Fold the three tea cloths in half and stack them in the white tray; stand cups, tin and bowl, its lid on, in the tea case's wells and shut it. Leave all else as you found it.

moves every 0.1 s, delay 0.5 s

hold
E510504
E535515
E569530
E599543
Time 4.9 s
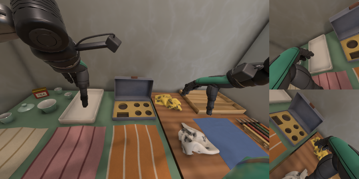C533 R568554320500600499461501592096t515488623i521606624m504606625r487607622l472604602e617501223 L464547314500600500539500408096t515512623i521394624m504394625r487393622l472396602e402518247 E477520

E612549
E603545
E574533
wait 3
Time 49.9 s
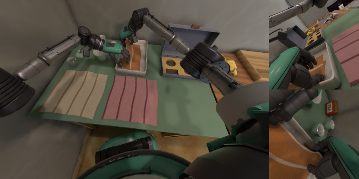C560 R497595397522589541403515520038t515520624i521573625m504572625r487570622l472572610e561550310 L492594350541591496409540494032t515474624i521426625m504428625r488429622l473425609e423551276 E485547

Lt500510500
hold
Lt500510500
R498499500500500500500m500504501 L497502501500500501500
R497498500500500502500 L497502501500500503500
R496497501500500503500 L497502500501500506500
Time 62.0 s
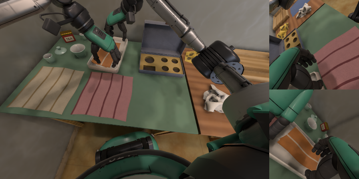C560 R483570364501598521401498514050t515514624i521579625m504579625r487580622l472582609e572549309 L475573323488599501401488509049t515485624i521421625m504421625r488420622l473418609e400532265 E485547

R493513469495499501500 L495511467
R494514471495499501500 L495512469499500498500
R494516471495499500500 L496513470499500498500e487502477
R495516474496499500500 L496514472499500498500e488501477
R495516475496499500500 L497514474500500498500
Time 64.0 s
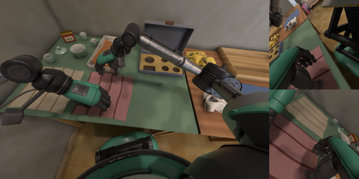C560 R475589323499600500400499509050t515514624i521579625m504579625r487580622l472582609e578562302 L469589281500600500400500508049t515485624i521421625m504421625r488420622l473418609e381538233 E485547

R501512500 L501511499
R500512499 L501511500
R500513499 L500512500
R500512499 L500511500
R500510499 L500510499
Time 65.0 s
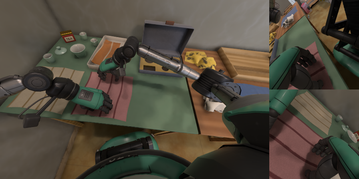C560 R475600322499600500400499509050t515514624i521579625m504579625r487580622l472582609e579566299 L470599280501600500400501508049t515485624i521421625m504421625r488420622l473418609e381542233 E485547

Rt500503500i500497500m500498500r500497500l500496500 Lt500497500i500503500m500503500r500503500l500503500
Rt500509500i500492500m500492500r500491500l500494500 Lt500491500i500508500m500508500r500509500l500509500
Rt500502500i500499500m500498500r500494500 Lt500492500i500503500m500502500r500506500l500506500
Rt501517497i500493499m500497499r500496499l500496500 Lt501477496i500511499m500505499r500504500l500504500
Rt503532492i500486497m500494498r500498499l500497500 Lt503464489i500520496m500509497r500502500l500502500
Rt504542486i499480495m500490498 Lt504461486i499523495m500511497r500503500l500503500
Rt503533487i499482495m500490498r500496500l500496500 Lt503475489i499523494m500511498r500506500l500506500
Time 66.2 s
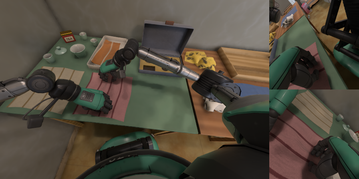C560 R475601322499600500400499509002t518549616i520562623m504569623r487572621l472574609e579566298 L470600280501600500400501508000t518449615i521438623m504433623r488429622l472427609e381543233 E485547

Rt499490502i501513502m500505501 Lt499520505i501492502m500494501r500494500l500494500
R499500500t499494501i501512502m500504501 L499500500500500500500t499518503i501488502m500493501r500491500l500491500
Rt499494502i501510502 Lt499513502i500487502m500494501
Lt499510502i500487502m500496501
R500501500m500499500 L501501500i500489502
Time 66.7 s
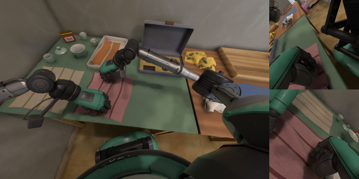C560 R475601322499600500400499509018t516532623i521563625m504566625r488568621l473570609e579566299 L470600281501600500400501508000t516455620i521441623m504439624r488439622l472437609e381543233 E485547

Rt500498500i500503500 Li500490502m500498501
Lt500505501i500491502l500499500
R500499500t500491500i500507500m500505500r500506500l500506500 L500498500t500511500i500485500m500492500r500494500l500494500
R501494500t500484500i500514499m500511500r500511500l501509500 L499494500t501518500i500478500m500485500r500489500l501490500
R504490500500500501500t500481499i500517498m500512500r500512500l500512500 L496491501499501499500t501517499i500478498r500488500l500488500
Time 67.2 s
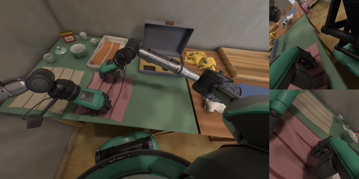C560 R475601322499600500400499509031t515525625i522572627m504570626r487569621l472571609e579566299 L470600281501600500400501508025t515473624i521433625m504432625r488431622l472429609e381542233 E485547

R508489499t500491500i499506499 L493490501t500507500i500496500m500493500
R507493499t500499500i499498500l500505500 L493493501500500498500t500499500i500506500m500499500
Ri500494500 L497496500i500509501
Rt500503500i500496500
Lt500499500i500502500
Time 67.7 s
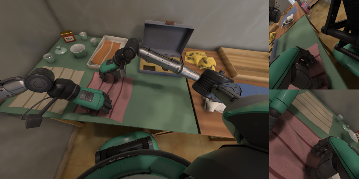C560 R476599322499600500400499509049t515515625i522582626m504576626r487576621l472578609e580565299 L470598280501600500400501508053t515486625i521415626m504421625r488423622l473422609e381542232 E485547

R501500500
hold
hold
hold
hold
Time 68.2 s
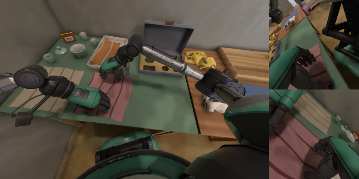C560 R478597322498600500400498509056t515511625i521582625m504582626r487582621l472585609e581565298 L468596281503600500400503509056t515488624i521418626m504418625r488418622l472416609e381541231 E485547

hold
hold
R500500500 L500500500
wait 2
R501503500 L500503500
R502506500 L499506501500500501500
R503509499 L499509501
R503509499 L499509501
R502509499 L499508501
R501507499501499500500 L498507501
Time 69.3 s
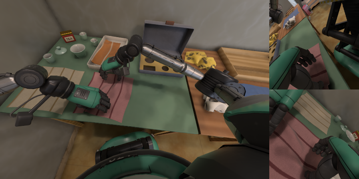C560 R478597322498600500400498509055t515512624i521582625m504582626r487582621l472585609e582565298 L468596281503600500400503509055t515488624i521418626m504418625r488418622l472416609e381541231 E485547

R501506499
hold
Rt501499500 Lt499501500
hold
hold
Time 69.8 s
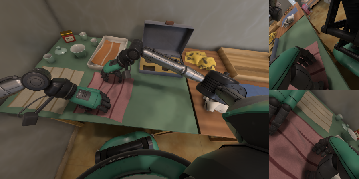C560 R479601322498600501400498509055t515512624i521582625m504582626r487582621l472585609e583566297 L467600282502600500400502509055t516488624i521418626m504418625r488418622l472416609e381542232 E485547

Rt501505500i500494500m500494500r500494500l500494500 Lt499495501i500505500m500506500r500506500l500505500
Rt501511500i500489500m500489500r500489500l500489500 Lt500489501i500511500m500511500r500511500l500511500
Rt501508500i500496500m500497499r500495500l500494500 Lt500492500i500504500m500502500r500505500l500505500
Rt502525496i500491499m500494498r500497500l500497500 Lt501475495i500510498m500504498r500503499l500503500
Rt504540489i500485496m500491497r500499500l500498500 Lt503460488i500517496m500508497r500502499l500502500
R499505501499500501500t504543487i500482496m500490498l500498500 Lt503457485i500519495m500511497
Rt504534487i499485496m500489498r500495500l500495500 Lt503467487i500516496m500510498r500505500l501505500
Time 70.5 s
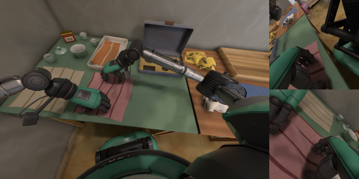C560 R479601322498600501400498508052t514513624i521579625m504581626r487579621l472581609e583566298 L467600282501600500400501509053t515487624i521419626m504420625r488421622l472419609e381542232 E485547

Rt501510496i499489497m500491499r500492500l500492500 Lt501491497i499513497m500507499r500507500l501507500
Rt500498502i500493499m500494500r500491500l500492500 Lt499505506i500506500m500504501r500508500l500508500
Rt499492505i500496500m500498501r500493500l500493500 Lt497530511i500491503m500494503r500499500l500499500
Rt499490506i500498501m500499501r500495500l500495500 Li501488503r500496500
Rt498489506i500499501m500500501r500496500 Lt498524506i500487503l500495500
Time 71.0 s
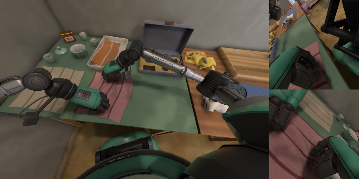C560 R479601321498600500400498508001t517550615i521563623m504569623r487573621l472574609e583566297 L467600282502600500400502509000t518449614i521437622m504433623r488428621l472426609e381542231 E485547

Rt499491503i500500501l500497500 Lt499514503i500487503m500495502
Rt499485503i500507501m500505501r500507500l500507500 Lt499514502i500487502
R500500501500500500500t499482502i500511501m500508501r500510500l500509500 L500500501500500500500t499516502i501486502m500496501
Rt499481502i501513501l501509500 Lt499517503i501486502
Rt499482502i501511501m500505501 Lt498516502i501490501
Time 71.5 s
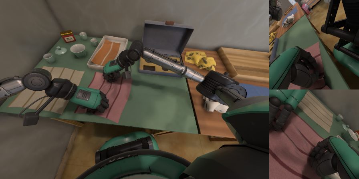C560 R479601321497600500400497508004t516543620i521561624m504562624r487562621l472564609e583566297 L467600282503600500400503509016t516466622i521436624m504432624r488430621l473429609e381542231 E485547

Rt500486501i500501500m500501500l500502500 Lt498513502i500496500m500501500
Rt500489501i500497500 Lt498512501i500501500
Rt500487501i500499500m500503500r500504500l500504500 Lt499515501i500503500m500497500r500495500l500495500
R501496499t500483500i500507500m500509500r500510500l500509500 L498496500t499521499i500499499m500491500r500490500l500490500
R501489499499501499500t500476499i500513500m500514500r500513500l500514500 L497490500500500501500t500528498i500492499m500486500r500486500l500485500
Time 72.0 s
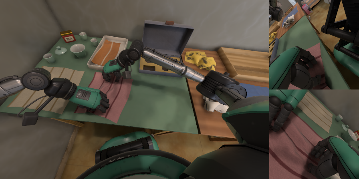C560 R479601321497600501400497508030t515526623i521572625m504570625r487570621l472572609e583566297 L467600282503600500400503509034t516475624i521423626m504428626r488430621l472427609e381542231 E485547

R502483499499501499500t500478498i500517500m500517500r501515500l501513500 L497485500500501501500t500530496i500486500m500483500r500484500l500484498
R502482499500502498500t500489500i500518500m500518500r500517500l501512498 L497484500500502501500t501513499i500483500m500482500r500482500l500486496
R503487499500502498500t500494501i500518500m500518500r500519500l500512496 L497488499500503501500t501505500i499486500m500482499r500485500l500487494
R503493499500503499500t500493500i500516499m500517500r500517500l499514494 L497493500t501501500i500486498m500484499r500487500
Rl499511494 Lt500502500i500490498l500492496
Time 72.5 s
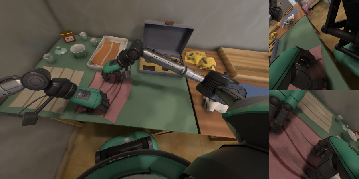C560 R479599321498600500400498509058t515506624i521579625m504579625r487579622l472581610e583566297 L467598282502600500400502509061t514496624i521420626m504421626r488420621l472417610e381542231 E485547

R501499500r500506500 L499499501500501500500m500495500r500493500l499494497
Rt500499500r500502500 Ll499494497
Lr500497500l499494497
hold
hold
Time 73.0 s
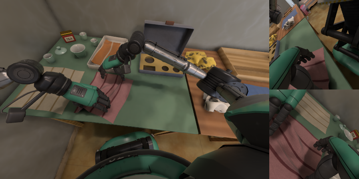C560 R480594321500600500401500512096t515490624i521604625m504603626r487603622l472600605e583564298 L465593282501600500401501512096t515511623i521398625m504396625r488399622l473402606e380540231 E485547

hold
hold
hold
hold
hold
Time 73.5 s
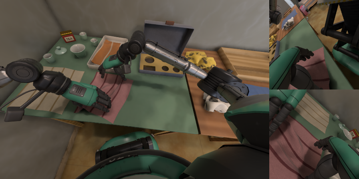C560 R480594321500600500401500512096t515488623i521604625m504606625r487607622l473601604e583564298 L465593282501600500401501513096t515513623i521394624m504393625r488393622l472395602e380540231 E485547

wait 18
Rt500503501i500498501m500498500r500498500l500498501 L499499501500501500500t500493501i500505501m500502500r500502500l500501501
R500500499500501500500t500506502i500495501m500495500r500495500 L498499502500503500500t500490501i500512501m500508500r500507500l500505503
R500501499500502500500t500506501 L497499503500505500500t500490501i500514501m500512500r500512500l500509504
R500502499500503500500m500495500r500496500 L497499503500506500500t500492500i500506500m500512500r500511500l500508504
R500503500t500504501i500499500m500499500r500497500l499502499 L497499503500506500500t500494500i500504500m500505500r500504500l500507503
R500504500t500513502i500493501m500497500 L497499503500507500500t500497500r500505500l500505502
R500505500t500499500i500500499m500499500 L498499503499507500500t500498500m500502500r500502500l501502501
R499505500t500497499i500502499 L498500503500507500500
R499506500 L499501502500505500500
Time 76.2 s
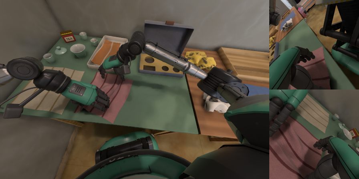C560 R480594321500600500401500515091t515494625i521599626m504601625r487602622l473597606e583564298 L464593283501600500402501518081t515502624i521407625m504405625r488404622l472404606e381540232 E485547

R500507499 L500504501500504500500
R500508499 L501509500
R500508500 L500513500
R500507500 L500514500
R500506500 L501513500
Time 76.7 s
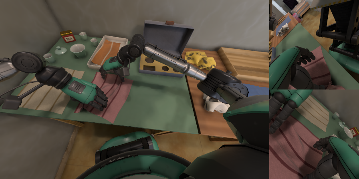C560 R480597321500600500401500515089t515495625i521599625m504599625r488600622l473597606e583565298 L463593284501600500404501529074t515498624i521409625m504408625r488408622l473407608e382541235 E485547

R500504500 L501509499
hold
hold
L500500500t500500501
hold
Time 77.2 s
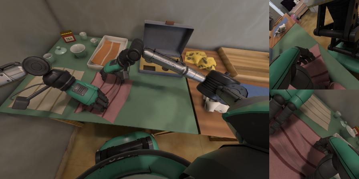C560 R480600321500600500401500515090t515495624i521599625m504599625r488600622l473597606e584566297 L463599284501600500405501531074t515498624i521409625m504408625r488408622l473407608e383543236 E485547

Rt500505500i500493500m500495500r500495500l500494502 Lt500492500i500506500m500506500r500505500l500505501
Rt500511500i500488500m500489500r500490500l500490503 Lt500489500i500512500m500511500r500511500l500511501
Rt500511500i500487500m500488500r500489500l500495502 Lt500489500i500512500m500512500r500512500l500507501
Rt500510500i500494500m500488500r500490500l499497500 Lt500497500i500502500m500501500r500507500l500505500
Rt500504500i500496500m500495500r500496500 Lt501482498i500509499m500504499r500506500l500505500
Rt500503500m500495500r500497500 Lt502467493i499516498m500508499l500506500
Rt500513500i500491500r500495500l499498499 Lt503460489i499521496m500512498r500504500
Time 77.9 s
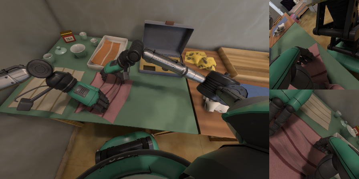C560 R480601321500600500401500515080t515499625i521593625m504596625r488595622l473590609e584566297 L463599284501600500405501531063t515492624i521414625m504413625r488413622l473413609e383544236 E485547

Rt501528496i499484499m500492499r500494500 Li499517496m500513498r500508500l500508500
Rt502535493i499481498m500489499r500494500l500497498 Lt501492498i500509499m500510499r500511500l500510500
Rt502524494i500485497m500488498r500492500l500494499 Lt499509505i500501501m500506500r500511500l500511500
Rt500506499i500492499m500490500r500488500l500489500 Lt498513506i501499502m500503501r500509500l500509500
Rt499494502m500493500r500488500l500488500 Lt498511505r500507500l500507500
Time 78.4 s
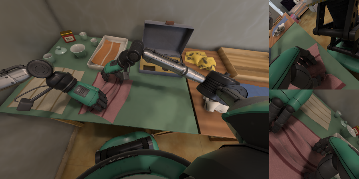C560 R480601321500600500401500515060t515510625i521583625m504587625r488585622l473584611e584566297 L463600284501600500405501531016t517461619i520434623m504425624r488423622l473421609e383544236 E485547

Rt499491504i500500502r500490500l500491500 Lt499508503m500501501
Rt499493502m500497500r500493500l500494500 Lt500506502i500499501r500503500l500503500
Rt499494502l500496500 Lr500502500
Rm500498501r500497500l500496500 Lt500504502i500499501
Rt500497501 Lr500501500l500501500
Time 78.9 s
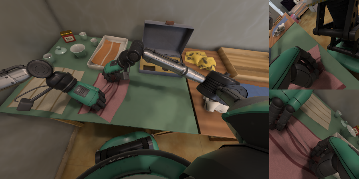C560 R480601321500600500401500515015t516538621i521563623m504572624r488570622l472572609e584566297 L463600284501600500405501531009t516462621i521440624m504435624r488437622l473436609e383544236 E485547

Rt500497501r500498500 Lt500503501r500501500
Rl500499500 Lm500501500r500502500l500502500
L500500500500500501500m500501500r500501500l500501500
R500500500500500498500t500491502i500508502m500507501r499508501l500507501 L502501500500499503500t499511502i500492502m500493502r499491502l499492502
R500501499499500495500t500477502i500523502m500519501r500522502l499521501 L504502499501498505500t499526502i500476502m500477502r499476502l497478502
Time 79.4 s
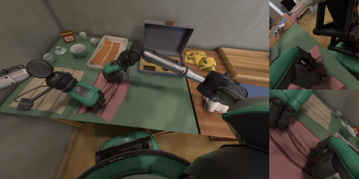C560 R480601321500600500401500515021t515530623i521564625m504568625r488563622l472564609e584566297 L463599284501600500405501531015t515467624i521438625m504436624r488441622l473439609e383544236 E485547

R499500499499500494500t500468500i500532500m500528500r500529501l498529498 L505501499501498506500t500535501i500467500m500471501r500464500l499467497e502496508
R497500500499499493500t500474499i500532499m500526499r500528498l499523496 L505501500501498506500t500535499i500466498m500476500l500476497
R496501501499499493500i501528497m500522498l502513496 L506502500500497506500t501523497i500469496m500477498l501483495
R495501500499499493500i501521495m500515498r500509498l502506497 L507502499500497507500t500508499i500475495m500481498r500492498l502492497
R496501500499499493500i501516496m501512499l502503499 L507501499501497507500t501500500i500482496m500480498l501495498
R496501500499499493500i501510497l500502499 L507501499501498507500t500497501i500493498m499480498l501498499
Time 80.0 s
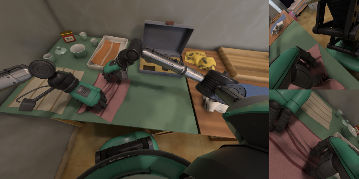C560 R480600321504600499401505515055t515510626i520577627m504583626r487581624l471583611e581566298 L464599285495600501404495529050t515487626i521425627m504419626r487420624l470419611e383543238 E485547

R496501500499499495500i501504499 L506502499501498505500i500507502m499481498
Ri500499500l500501499 L506502498500498502500i500512503m499482499
R497502500499499499500i500496501 L506502499500498501500i500512503m498482499
Ri500495501m500509500 L505502499500498501500i500509502m498483499
R497502500499499499500i500493502 L505503499500498501500i500507502m498483499
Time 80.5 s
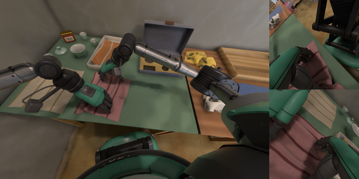C560 R479599321516599499402516514094t515495624i521609623m504599624r487598621l473597606e575564302 L466598285484599501404484524093t515506624i521390622m505405624r487401621l472402605e385542243 E485547

Ri500493502m500508501 L505503499500497501500
R497502500499498499500 L506503499501497501500m498484499
Ri500497501 L505503499501497501500m498485499
R497502500 L505503499i500499500
L505503499500498501500
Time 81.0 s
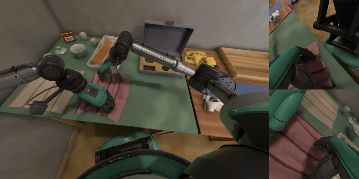C560 R478599321517599499402517513091t515495624i521604624m504599624r487598621l473595607e573563302 L468598284483599501404483521088t515505625i521403625m504402624r487401621l472402605e386542244 E485547

R497502500499499500500 L506502499500497501500i500498500m498486500
R498502501 L506502499500497501500i500498500m498487500
R497502501499498499500m501508499 L505502499500497501500i500498500
L505503499i500498499m498488499
R496502501 L505503499500498501500i500499499
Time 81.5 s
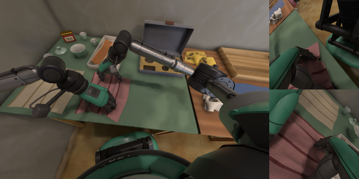C560 R477599321517599499402517512088t515495624i521599625m504598626r487598621l473595607e572563303 L470598284483599502403483516088t515505625i521405626m504400625r487401621l472402605e386542244 E485547

R495502500500499500500 L506503498500498501500
R494502501 L506503498500497501500m499488498
R495502501499499500500m500506499 L506502498
Rm500505499 L505502499500498500500m500489498
hold
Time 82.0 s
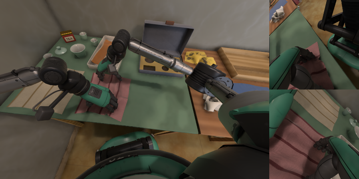C560 R476599322517598498402517510089t515495624i521598625m504599626r487598621l473595607e571563303 L472597283483599501402483512089t515505625i521402626m504400626r487401621l472402605e386542245 E485547

R499501500m500504500 Lm500492498
Lm500493499
Rm500503500 L501502499500501501500m500495499
Rm500502500
Lm501497499
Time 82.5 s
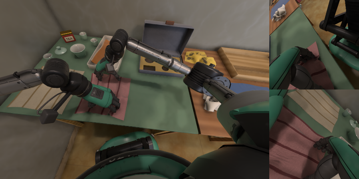C560 R474599322517599498402517509089t515495624i521598625m504601625r487598621l473595607e569563303 L474597282483599501402483508090t515505625i521402625m503398625r487401621l472402605e386543245 E485547

R499501500500499500500m500501500 L500501500499500500500m501498500
R498501500500499502500 L499501501499500498500
R497501499500498505500m500501500 L498501502499500495500m501499500
R497500499501498507500i499500500m499500500 L497500502499500493500m501501500
R498500500501498507500 L496500501499500493500m501502500
R499502500501498508500m500498500 L497501500500500492500m500503501
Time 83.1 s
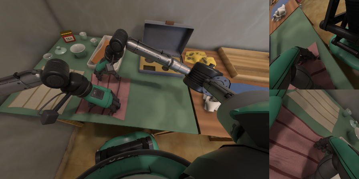C560 R474599322517599498402517509089t515495624i521598625m504601625r487598621l473595607e569563303 L474598282483599502402483508091t515505625i521402625m503397624r487401621l472402605e386543245 E485547

R500504500500498508500 L498504500500500493500m500504501
R501506500500498507500 L498505500500500494500
R501505500500499505500i501500500m500499500 L499505500499500495500
L499503500
hold
